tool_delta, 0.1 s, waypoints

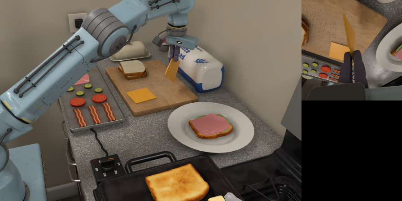R 84 471 1054, -4 100 3, 86 5 -50, 4. Base. Camera 626, 1 52 85, 100 -1 0

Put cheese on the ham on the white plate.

R486511496500500501502 B500499500
